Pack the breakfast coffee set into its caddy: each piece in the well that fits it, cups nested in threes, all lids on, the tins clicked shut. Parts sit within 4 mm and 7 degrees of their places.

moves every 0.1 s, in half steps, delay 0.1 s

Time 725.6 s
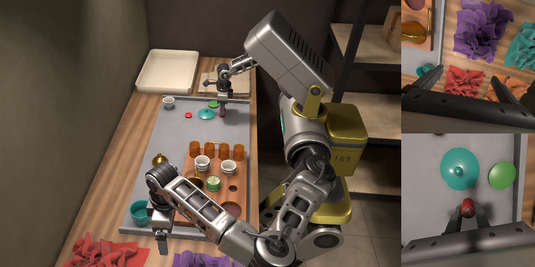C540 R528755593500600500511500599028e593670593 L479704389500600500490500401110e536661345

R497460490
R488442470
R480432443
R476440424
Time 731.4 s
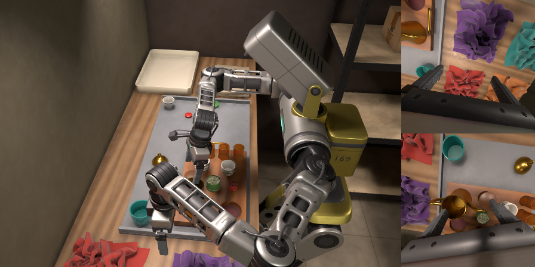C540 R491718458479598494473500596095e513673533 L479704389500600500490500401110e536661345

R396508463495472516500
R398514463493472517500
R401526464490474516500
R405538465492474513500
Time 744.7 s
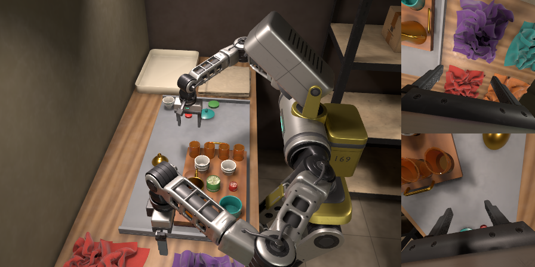C540 R488737547501600509400500510073e546667582 L479704389500600500490500401110e536660345

R460502601517476501500
R458502601515476502500
R458502601515478502500
R458504599516478503500
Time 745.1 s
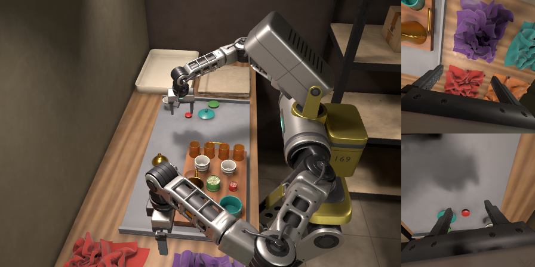C540 R479737570499598521400500492073e547668582 L479704389500600500490500401110e536660345

R456504600516476505500e487500493
R456506600516476505500
R455510598516476505500
R458518593516478505500
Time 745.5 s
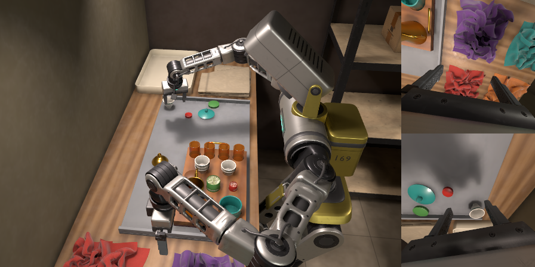C540 R470738593492595531403500475073e544669581 L479704389500600500490500401110e536660345

R463526581513480507500
R468532565510484505500
R478532538508490504500
R490528514
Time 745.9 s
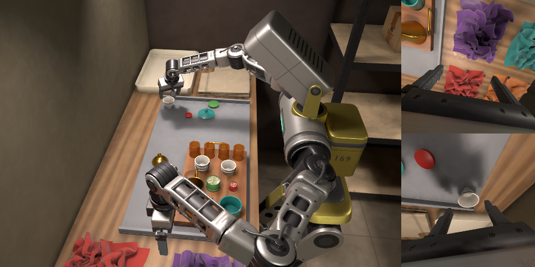C540 R463743611484591539408500462073e539674577 L479704389500600500490500401110e536660345

R495516504
hold
hold
hold
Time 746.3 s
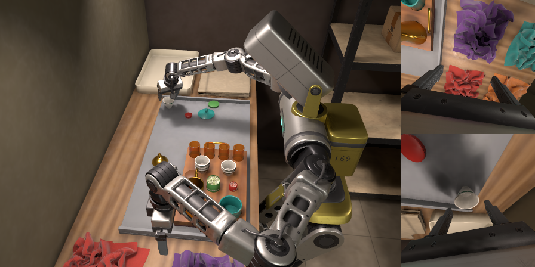C540 R461747613483590540408500460073e538676576 L479704389500600500490500401110e536660345

R499512498
R499524498
R499526498
R500520500
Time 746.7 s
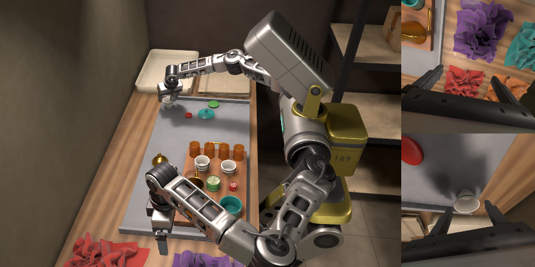C540 R461750613483590540408500460073e537678575 L479704389500600500490500401110e536660345

hold
R500502500
R500500500500500500477
hold
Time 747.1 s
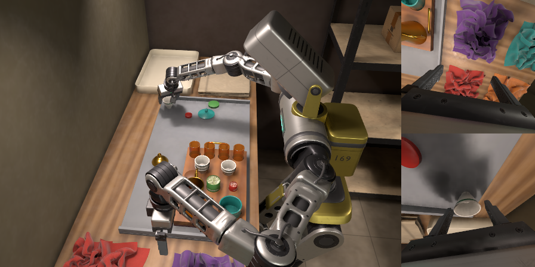C540 R461752613482590540408500460073e537679574 L479704389500600500490500401110e536660345

hold
hold
R501498497
R504482492
R509464482
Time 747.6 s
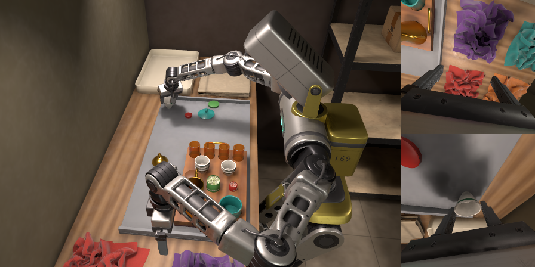C540 R461752613482590540408500460056e537679574 L479704389500600500490500401110e536660345

R525456454500502500500
R541456430500504500500
R549460415500506500500
R551468410499506498500
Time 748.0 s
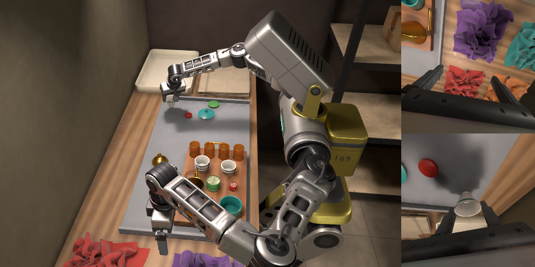C540 R466743603482590540408499461056e545672581 L479704389500600500490500401110e536660345

R553476408499506498500
R553480408499508498500e518484509
R552482406499508498500e509484503 Le498504501
R552482406500506500500e503490501
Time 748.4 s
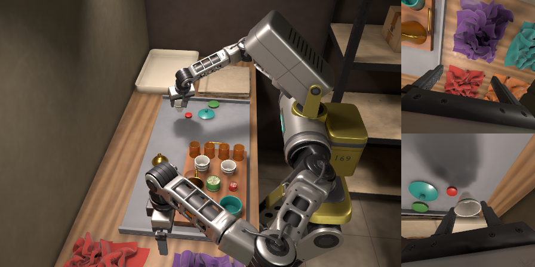C540 R478737583485590541406500466056e551668585 L479704389500600500490500401110e536660345

R554484405499506498500e497494499
R554484405497506499500e487488492
R552484406499506498500
R552482406499506498500
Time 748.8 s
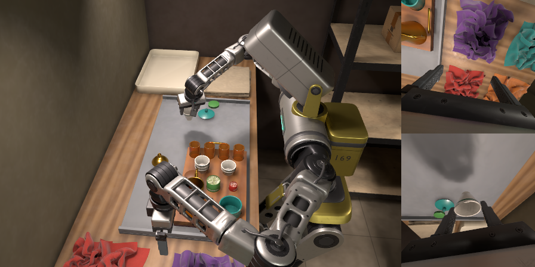C540 R490734563486590541405499470056e551665584 L479704389500600500490500401110e536661345

R552482406500508500500
R552484406500508500500
R552484404499506498500
R554482405499506498500
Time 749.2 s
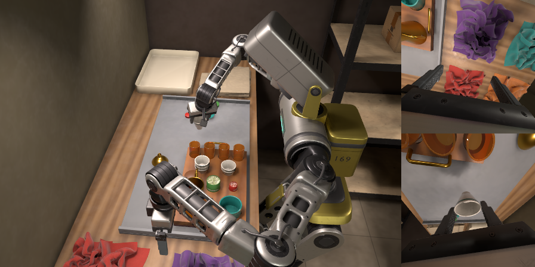C540 R501729542488590542403499475056e543664579 L479704389500600500490500401110e536661345

R554484405499506498500e440474443
R552486406499506498500e437460427
R552488404499506498500e438456415
R554494405498506501500e441470407
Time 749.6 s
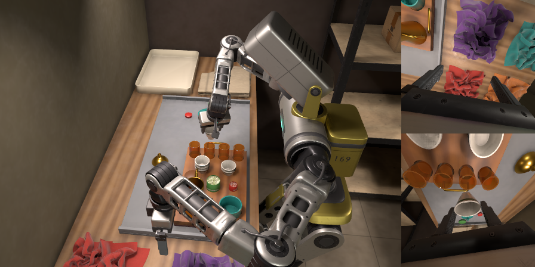C540 R513726521491590543402500479056e530659566 L479704389500600500490500401110e536661345

R554506405498506501500e445494404
R549520409499506498500e450514400
R539542429499506498500
R527560452
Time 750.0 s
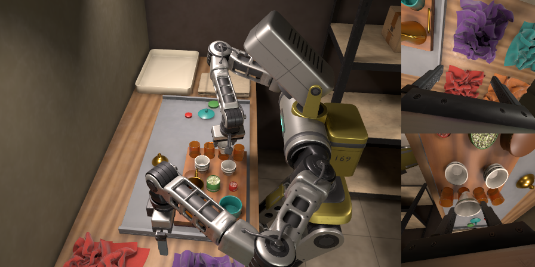C540 R524727500492590543401500483056e517656545 L479704389500600500490500401110e536661345

R514562477
R504554492
R500540500
R498526501
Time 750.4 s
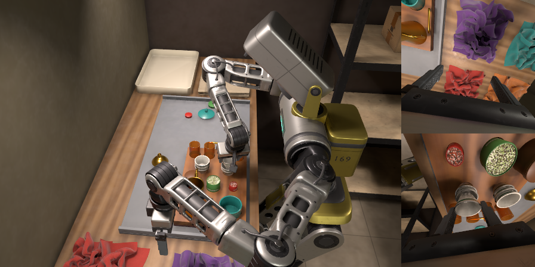C540 R528740494494590543401500485056e513665535 L479704389500600500490500401110e536661345

R498512501
hold
hold
R501500502
R499500504
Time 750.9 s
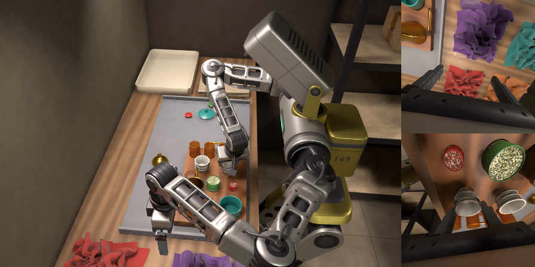C540 R528743494493590543401500484056e513667535 L479704389500600500490500401110e536661345

hold
R498500501500500500511
R500500500
hold
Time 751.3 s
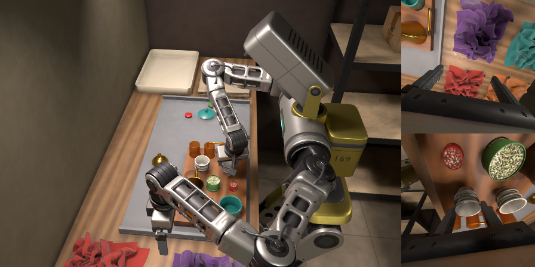C540 R528743495493590543401500484064e513667536 L479704389500600500490500401110e536661345

hold
R500496500
R500482506
R498468520498502501500
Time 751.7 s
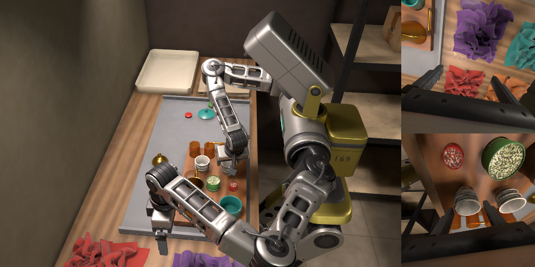C540 R528742495493590543401500484067e513667536 L479704389500600500490500401110e536661345

R496462547494504500500
R493466578491504499504
R492480595491506499500
R492494601491506499500
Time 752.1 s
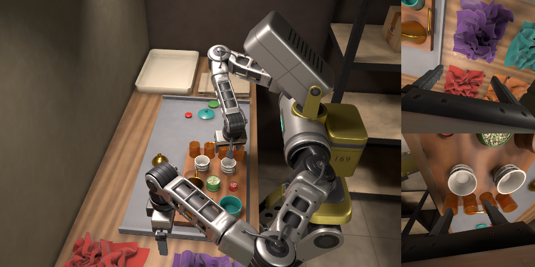C540 R527735508495592538401500487071e519661551 L479704389500600500490500401110e536661345

R492504601491506499500
R492510601489506499500e610502608
R492512601489508499500
R492514601489508499500
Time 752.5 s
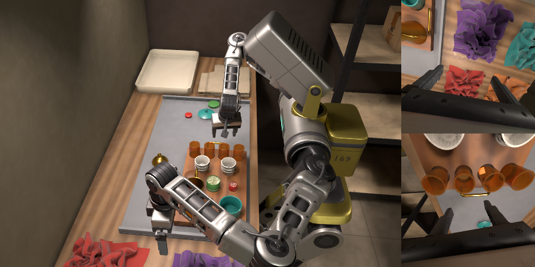C540 R525736530497595530400500492071e540661577 L479704389500600500490500401110e536661345

R492516601491506499500
R492514601491506499500
R492514601490506501500
R492514601490506501500
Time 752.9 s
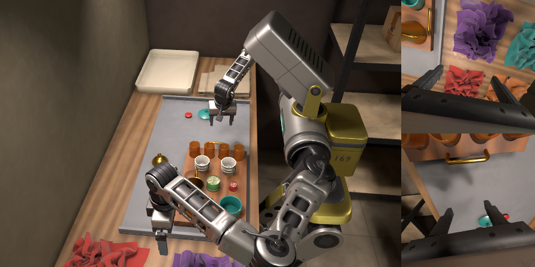C540 R523739552500597523400500497071e567666591 L479704389500600500490500401110e536661345

R492514601492506500500
R489514600491506499500
R491516599489506499500
R491516599490506501500
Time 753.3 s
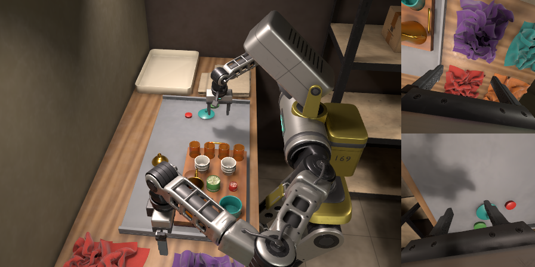C540 R521743575501599515400500502071e584670593 L479704389500600500490500401110e536661345

R492516601490506501500
R491518599490506501500
R489522598490506501500
R490526595492504500500
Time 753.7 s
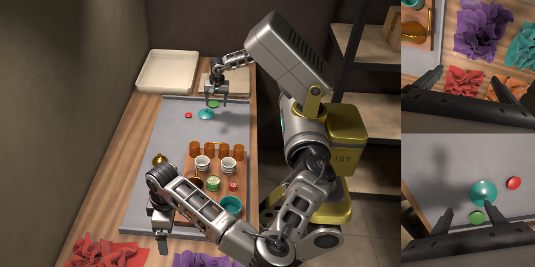C540 R520747597501600506400500507071e589672593 L479704389500600500490500401110e536661345

R491530585494504502500
R494532569494504502500
R497530543
R498524521498502501500
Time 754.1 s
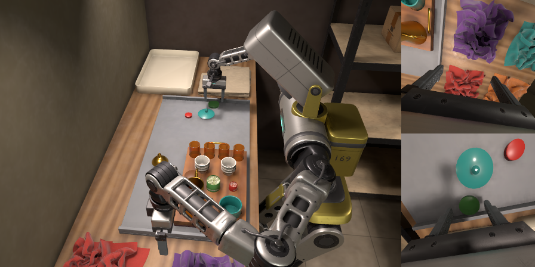C540 R518753614500600500401500510071e582671593 L479704389500600500490500401110e536661345

R499514509
hold
hold
hold
hold
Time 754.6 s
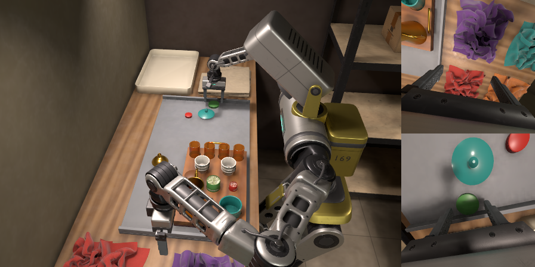C540 R518756616500600500401500511071e580672593 L479704389500600500490500401110e536661345

R500512500
R501522497
R501524497
R499518498
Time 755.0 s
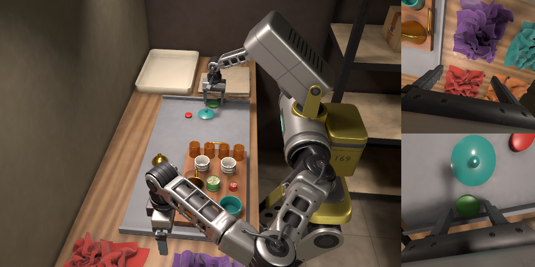C540 R518759616500600500401500511071e579672593 L479704389500600500490500401110e536661345

R500512500
hold
hold
R500498500500500500474
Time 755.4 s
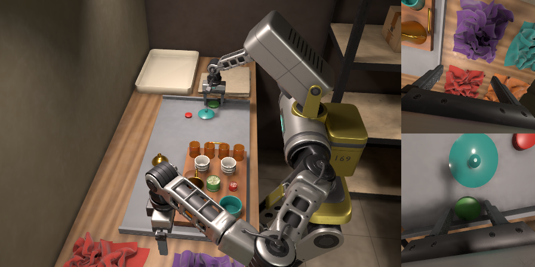C540 R518761616500600500401500511071e577673593 L479704389500600500490500401110e536661345

hold
R500500500
hold
R500498500
R500480500
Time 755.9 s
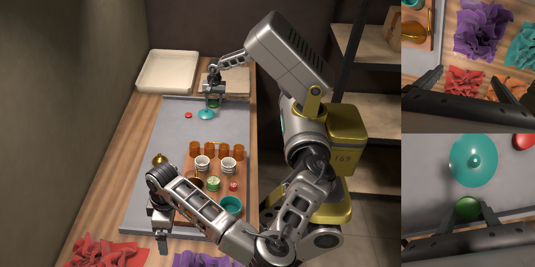C540 R518761616500600500401500511055e578672593 L479704389500600500490500401110e536661345

R501460496
R501444477500504500500
R498436454500508500500
R497444430499512498500
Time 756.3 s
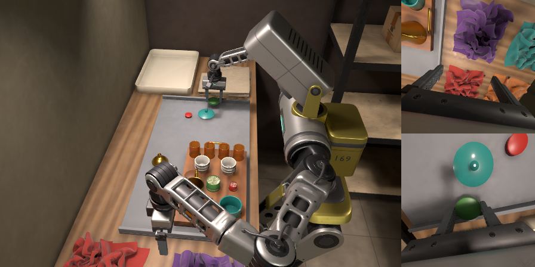C540 R518753613500600500401500512055e582671593 L479704389500600500490500401110e536661345

R498460408499514498500
R497472398500516500500
R496478394500516500500
R496484394497516499500
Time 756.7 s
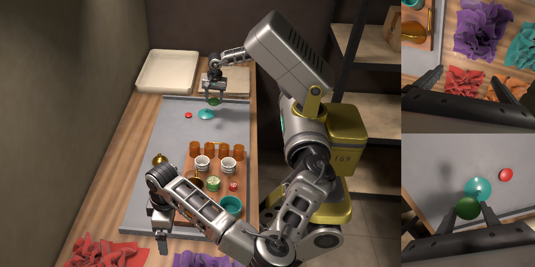C540 R517743595500600501402500522055e587671593 L479704389500600500490500401110e536661345

R498486394497518499500
R495488392498518501500
R495490392500518500500
R496488394500518500500e449486497 Le502500499
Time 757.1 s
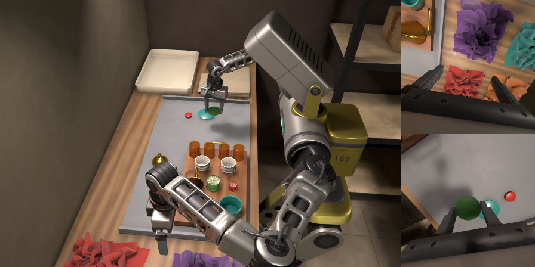C540 R516740571500600500406500534055e583671593 L479704389500600500490500401110e536661345

R498488394498518501500e441484491
R498488394498518501500e431486486
R498490394499516498500e424484484
R495488392500516500500e412482473
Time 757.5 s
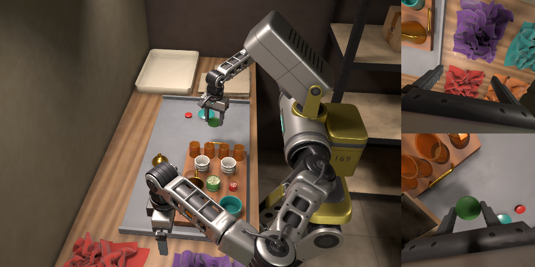C540 R516737547500600500412500547055e570668592 L479704389500600500490500401110e536661345

R495488392498518501500e409484464
R496488394498518501500e408484455
R496488394498518501500
R496488394498518501500
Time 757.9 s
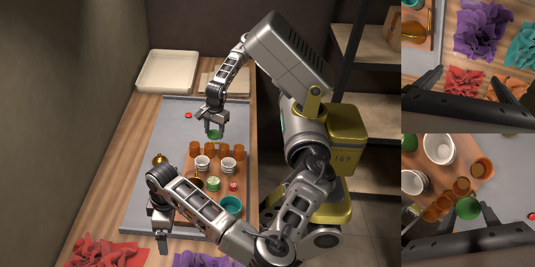C540 R515735523500600500418500557055e550664584 L479704389500600500490500401110e536660345

R498490394500518500500
R495492392500518500500
R495496392498518501500e424494413
R496504394498518501500e433498408
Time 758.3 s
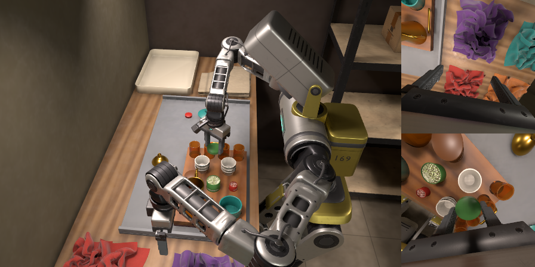C540 R514732500500600501427499568055e530662568 L479704389500600500490500401110e536661345

R497514398498516501500e443506405
R498530415500514500500e456518420
R499544437500510500500e470526438
R498542467
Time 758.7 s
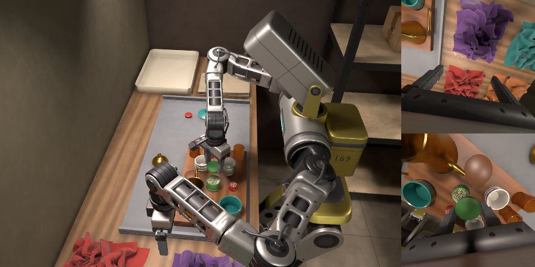C540 R513736478500600501436500576055e517663547 L479704388500600500490500401110e536660345

R499532490
R500516500498500501500
hold
hold
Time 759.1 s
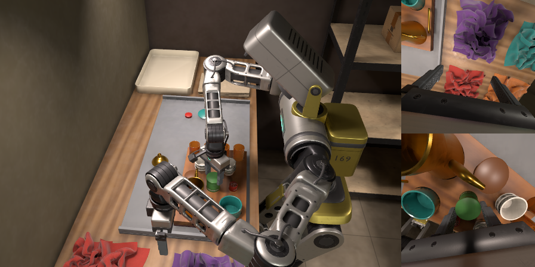C540 R513743473500600500437500578055e515668543 L479704389500600500490500401110e536661345

hold
R498500501
R498504501
R500506500
R500508500
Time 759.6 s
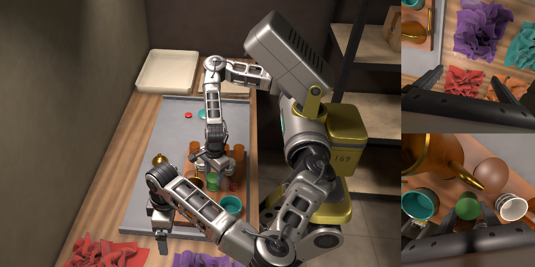C540 R513744474500600500437500578055e515668543 L479704389500600500490500401110e536661345

R500510500
R500512500
R500510500
hold
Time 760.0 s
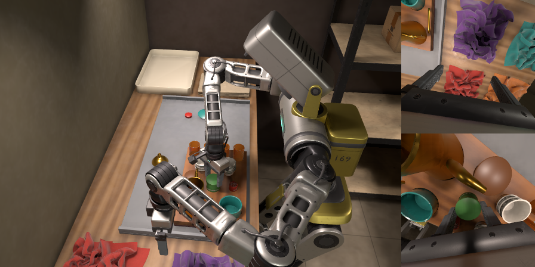C540 R513746474500600500437500578055e515669543 L479704389500600500490500401110e536661345

hold
R500502500500500500511
hold
R500500500
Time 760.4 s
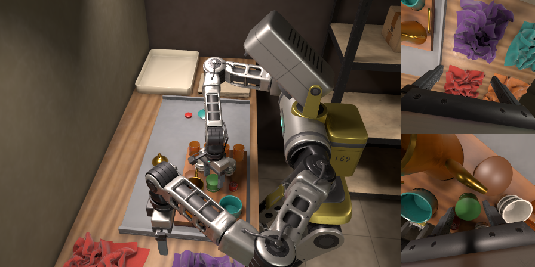C540 R513746474500600500437500578066e515669542 L479704389500600500490500401110e536661345

R500492500
R500484500
R500484500
R500486500
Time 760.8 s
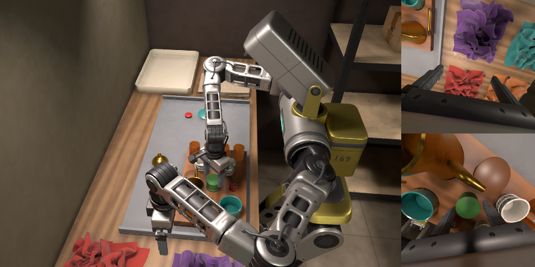C540 R513744474500600500437500578066e515669543 L479704389500600500490500401110e536661345

R500490500
hold
hold
R500500500500500500460
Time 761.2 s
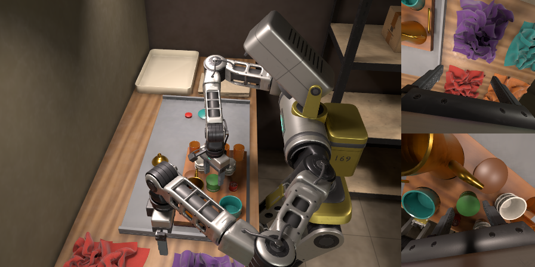C540 R513742474500600500437500578066e515668543 L479704389500600500490500401110e536661345

R500500500500500500460
R500500500500500500460
R500500500500500500479
hold
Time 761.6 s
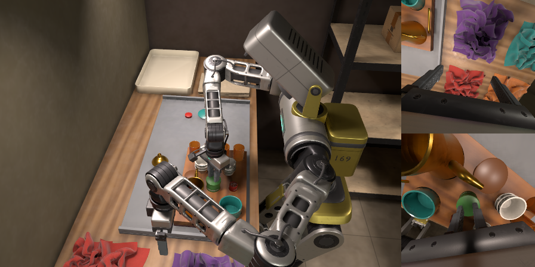C540 R513742474500600500437500578009e515668543 L479704389500600500490500401110e536661345

hold
R500504500
R500512500
R500518500
R500518500
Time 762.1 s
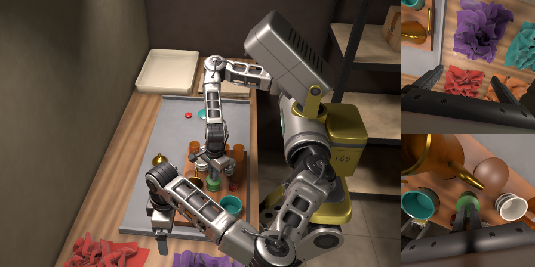C540 R513744474500600500437500578008e515668543 L479704389500600500490500401110e536661345

R500522500
hold
hold
R500508500
R501492502
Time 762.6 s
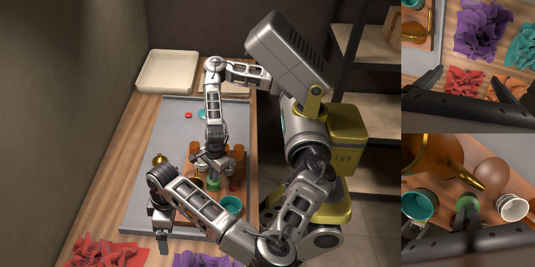C540 R513744474499600500437500578008e515669543 L480704389500600500490500401110e536661345

R498476507
R495460518
R490458547
R482462577500500500540
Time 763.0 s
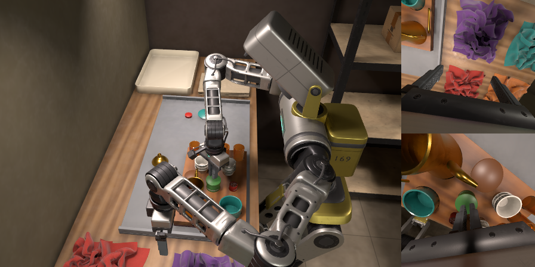C540 R513739476500600500437500578008e516666545 L479704388500600500490500401110e536661345

R479476595500500500540e548482586
R477490601500500500531e556488583
R477500601
R477504601
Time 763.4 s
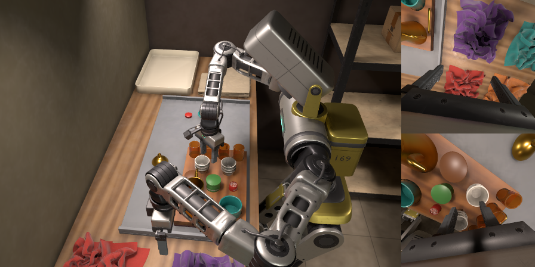C540 R508734495499600499437500578051e526662563 L479704389500600500490500401110e536661345

R478506603
R477510601502500499500
R477512601
R476510604e556506539
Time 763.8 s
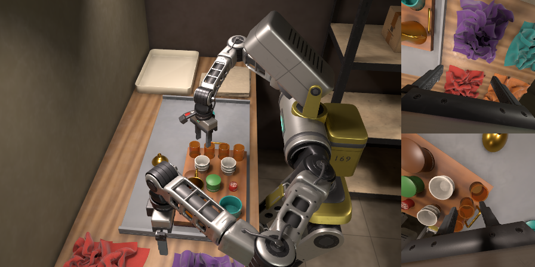C540 R503735518500600499437500578051e541664578 L479704389500600500490500401110e536661345

R476510604e552502532
R477510601
R477510600
R477510601
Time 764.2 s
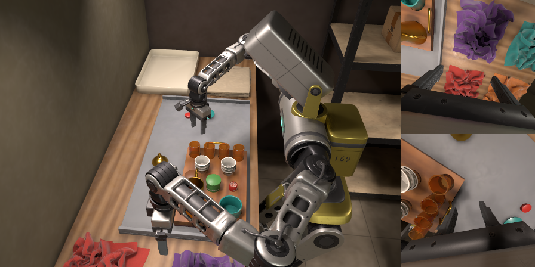C540 R498737541500600500437500578051e552665585 L479704389500600500490500401110e536661345

R477512601
R476512602
R476514602
R477520600e500504500
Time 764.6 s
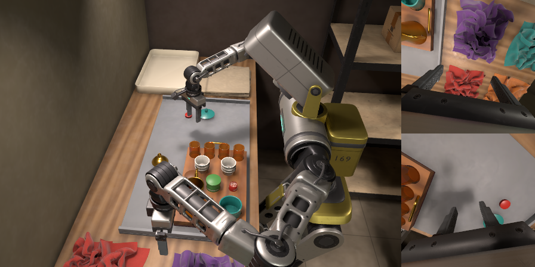C540 R493740563500600500437500578051e559668588 L479704389500600500490500401110e536661345

R478528597e491504497
R479536593
R484546576
R486550557
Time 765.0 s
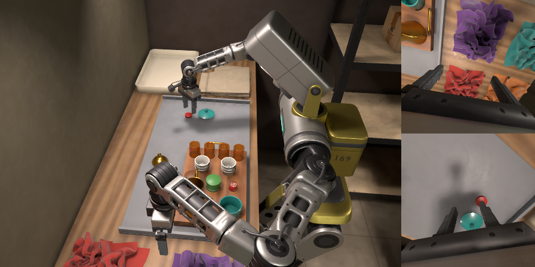C540 R488746585500600500437500578051e557670588 L479704389500600500490500401110e536660345

R491544532
R497532511
R499516503
hold
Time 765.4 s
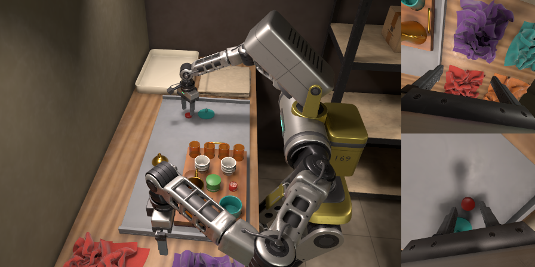C540 R487755593500600500437500578051e553674586 L479704389500600500490500401110e536660345

hold
hold
R500512500
R500522500
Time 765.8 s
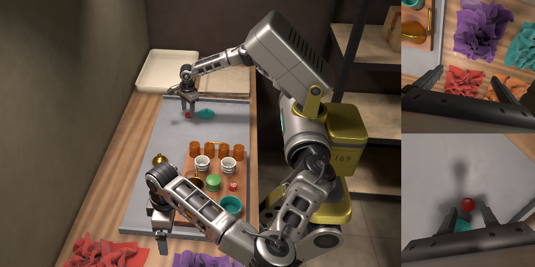C540 R486756593500600500437500578051e553674586 L479704389500600500490500401110e536660345

R502524499
R500520500
R500512500
hold
